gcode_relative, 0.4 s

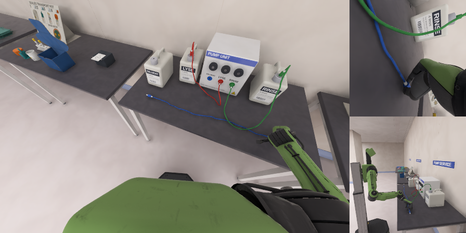R 390 -559 13, -20 -61 -77, 95 -31 0, 1, tips 15 36 123, 15 62 124, 7 43 66, -10 41 58. Base. Head 4 58. Camera 119 5 627, 53 4 -85, 7 -100 0

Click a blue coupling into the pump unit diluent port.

G91 G1 X0.4 Y-0.4 Z23.2 A-1.9 B-0.9 C-0.2 S0.0
M100 (thumb) -1.2 -5.0 4.7
M100 (index) -1.8 5.8 4.9
M100 (middle) 0.1 1.1 -2.7
M100 (ring) 0.0 1.0 -1.9
